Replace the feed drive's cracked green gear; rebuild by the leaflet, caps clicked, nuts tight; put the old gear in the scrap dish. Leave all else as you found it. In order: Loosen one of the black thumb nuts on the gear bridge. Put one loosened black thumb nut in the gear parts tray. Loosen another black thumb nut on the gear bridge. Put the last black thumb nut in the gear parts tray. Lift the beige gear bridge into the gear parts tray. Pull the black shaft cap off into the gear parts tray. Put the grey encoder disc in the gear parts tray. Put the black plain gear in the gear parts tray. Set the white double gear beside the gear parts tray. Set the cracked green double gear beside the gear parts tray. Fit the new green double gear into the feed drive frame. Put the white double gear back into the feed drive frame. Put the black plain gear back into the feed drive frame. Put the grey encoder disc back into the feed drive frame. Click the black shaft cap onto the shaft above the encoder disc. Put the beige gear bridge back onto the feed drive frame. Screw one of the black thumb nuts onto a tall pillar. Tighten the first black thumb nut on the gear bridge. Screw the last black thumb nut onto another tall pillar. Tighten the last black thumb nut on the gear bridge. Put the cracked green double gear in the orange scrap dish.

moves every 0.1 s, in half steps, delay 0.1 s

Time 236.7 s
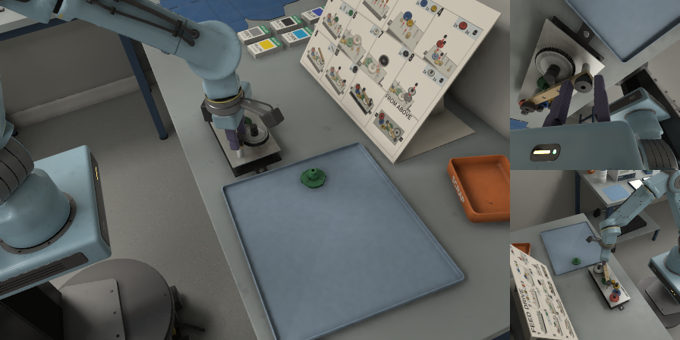C547 R476629380500600500487500401034e414531356

hold
hold
hold
hold
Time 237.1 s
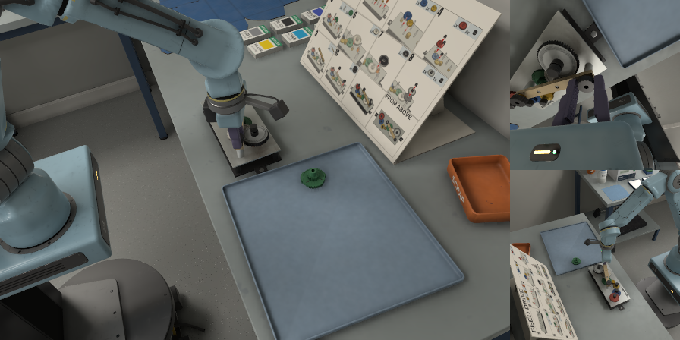C547 R476629381500600500491500400024e414532356

hold
R499500497500506500490
R496502498500534500500
R494502499502570501500
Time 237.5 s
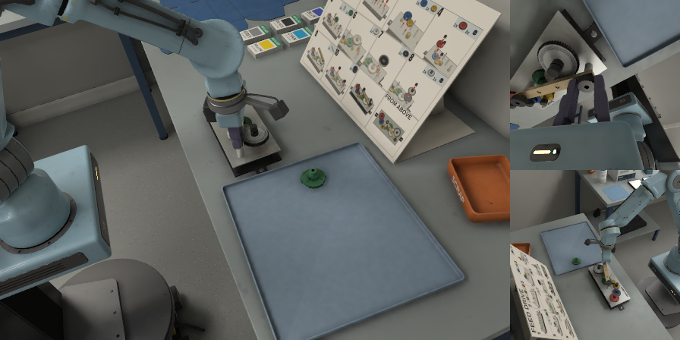C547 R476629381500600500487500401023e414531357

R492502503502594501500
R491502505502606501500
R493502506502610501500
R494502508500608500500
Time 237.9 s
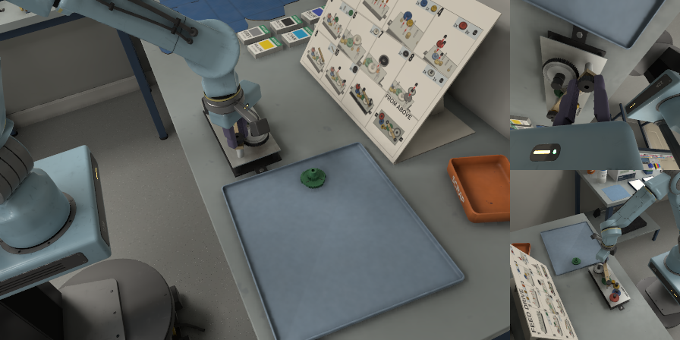C547 R474629382500600500426500432023e412529363

R498502510500610500500
R500502511500610500500
R504502511500610500500
R507502509500608500500
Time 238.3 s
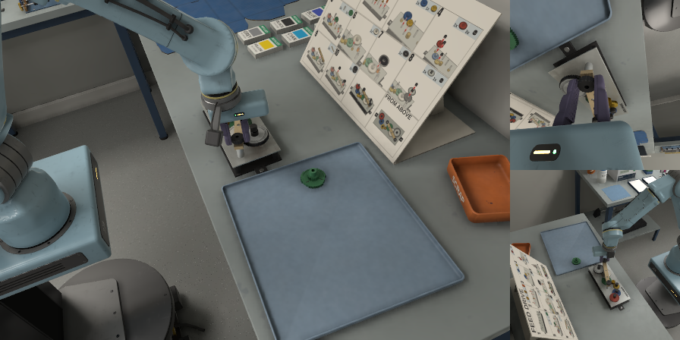C547 R473629384500600500400500508023e411528370

R509502510502608501500
R511502509502610501500
R513502506500612500500
R515502505501614498500
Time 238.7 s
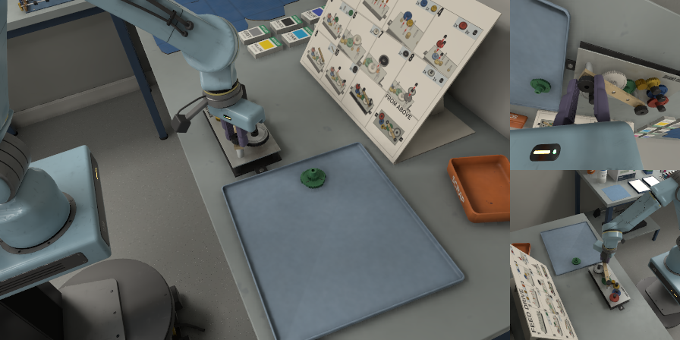C547 R474629386500600500430500571023e411529375

R517502501501616498500
R516502498503614499500
R518502495503614499500
R517502492501614498500
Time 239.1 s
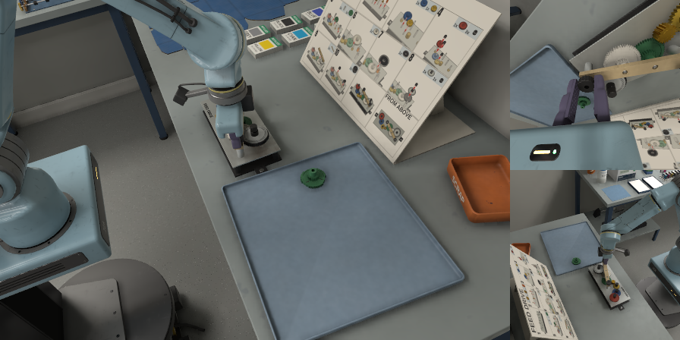C547 R476629387500600500519500598023e412530383

R516502489501616498500
R513502486501620498500
R512502483501622498500
R508502482501620498500
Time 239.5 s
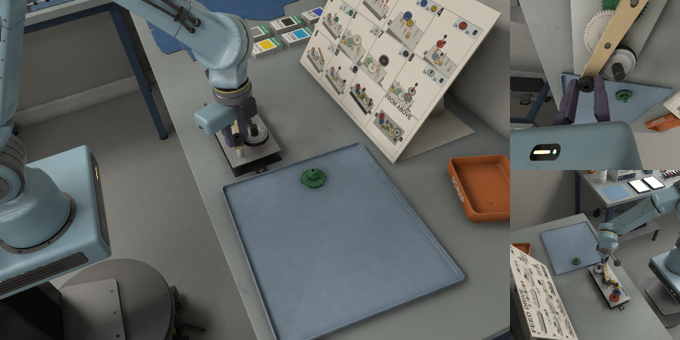C547 R479629386499600500587501549023e413532390

R506502481501620498500
R502502481501620498500
R499502482501620498500
R495502482500622500500
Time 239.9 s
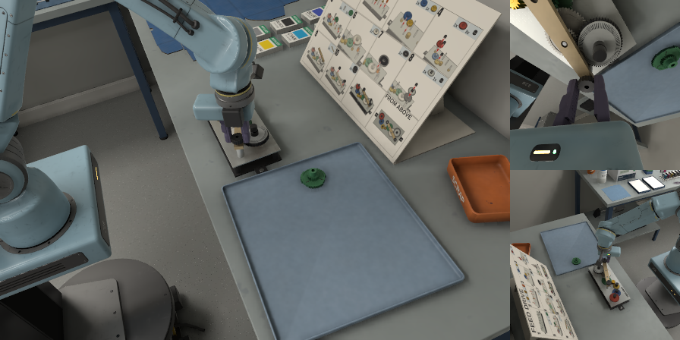C547 R479629384500600500592501461023e413533397

R493502486500618500500
R490502487500620500500
R489502491500618500500
R490502493500610500500
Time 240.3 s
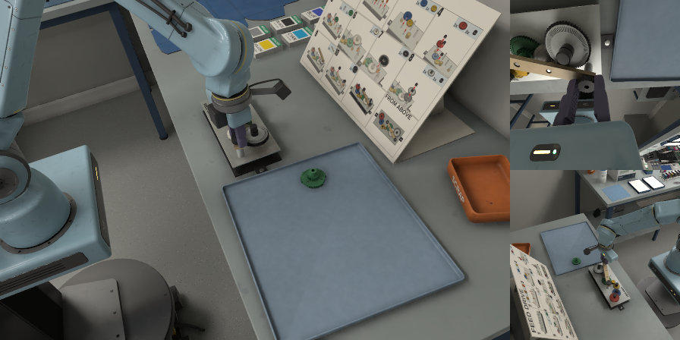C547 R477629382500600501528500404023e412537406

R491502496500596500500
R493502497500562500500
R497502497500524500500
hold
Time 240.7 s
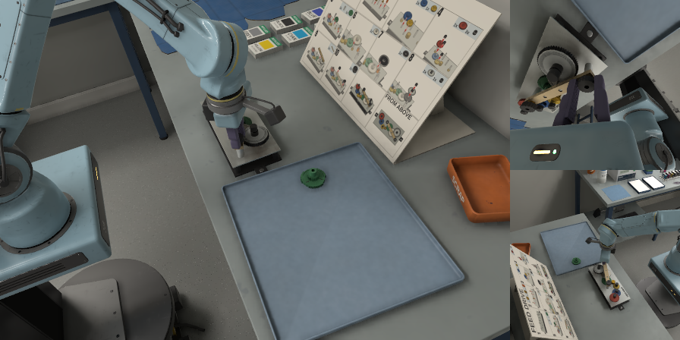C547 R476629381500600500471500404023e412540413

hold
R499502493500500500510
R498502490
R498502490
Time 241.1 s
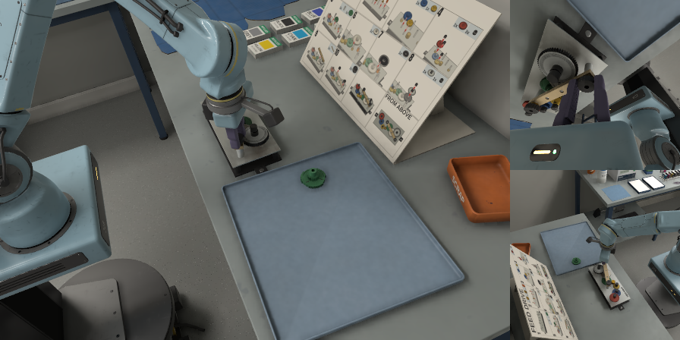C547 R476629381500600500470500405027e412540413

hold
hold
R500500500500494500500
R504500500500462500500
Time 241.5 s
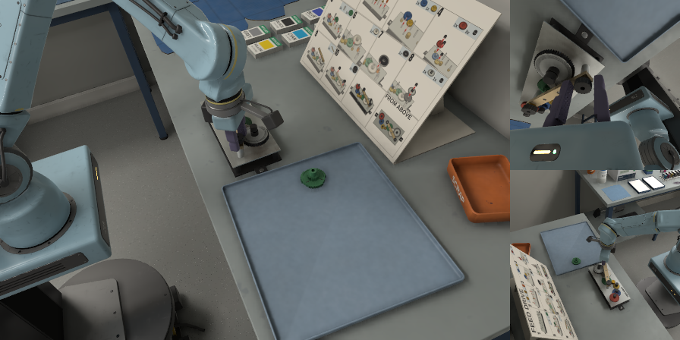C547 R475629380500600500471500404033e412539412

R510500498500428500500
R513500499500400500500
R515500505498388499500
R517498507498382499500
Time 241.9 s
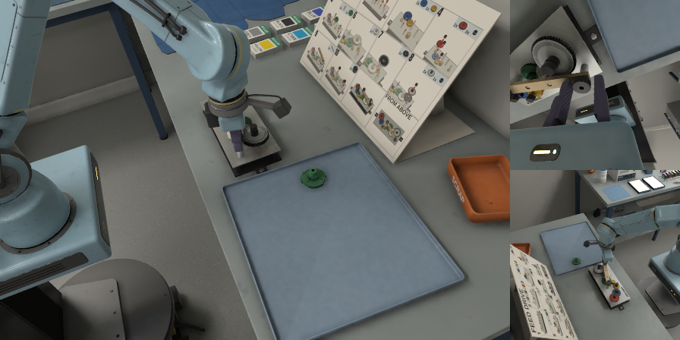C547 R477629380500600500527500404033e413536404

R513500510499380502500
R510500513499380502500
R507500514500378500500
R503498514500380500500
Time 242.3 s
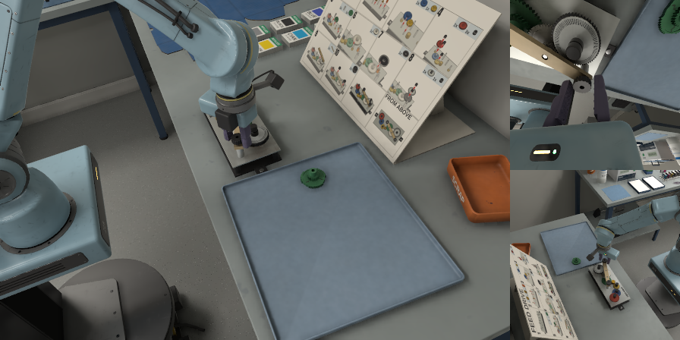C547 R480629382500600500593500462033e414533395

R500500515500382500500
R497500516500380500500
R494500515500380500500
R490500513500380500500
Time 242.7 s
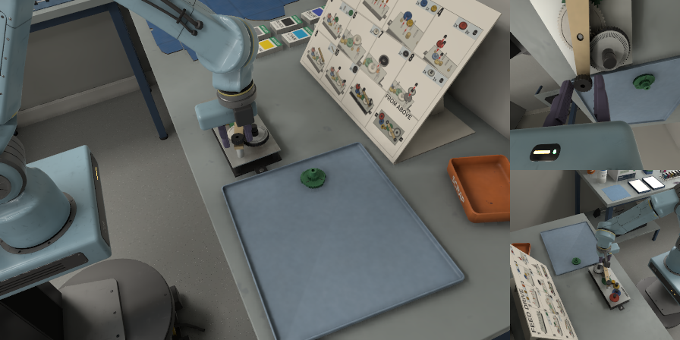C547 R480629386500600500587500549033e413531388

R489500510498382499500
R486500507498380499500
R485500504498380499500
R485500500500384500500
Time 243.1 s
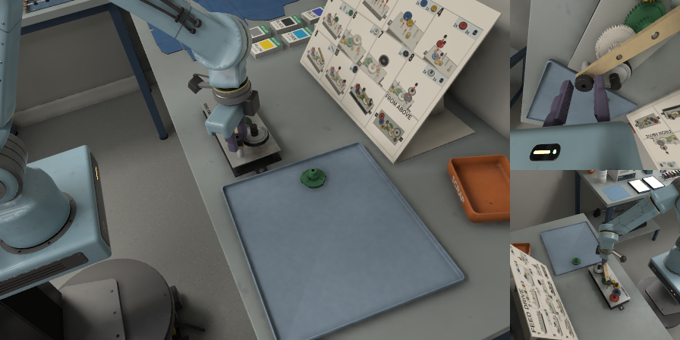C547 R477629388500600500517500599033e412530381

R484500497499386502500
R487500494498388499500
R489500491498392499500
R490500489500390500500
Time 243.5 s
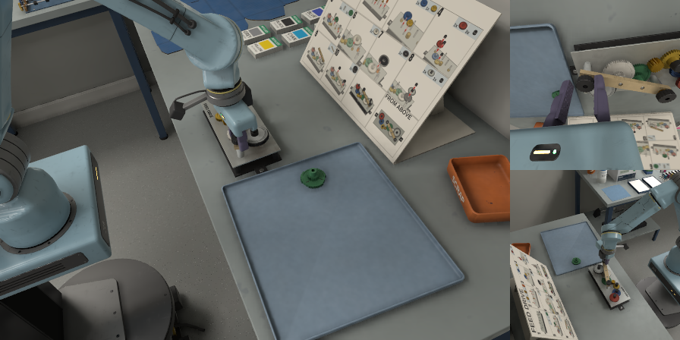C547 R474629387500600500437500577033e411529375

R492500488500394500500
R495500487500394500500
R499500487500392500500
R502500486500392500500
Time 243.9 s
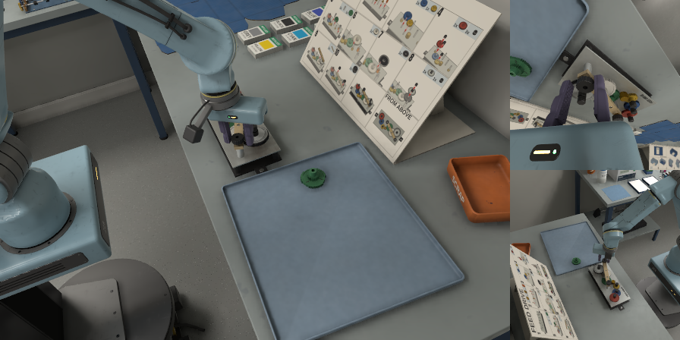C547 R473629384500600500400500508033e411528368

R505500485498390499500
R506500485498392499500
R509500489500392500500
R510500491500392500500
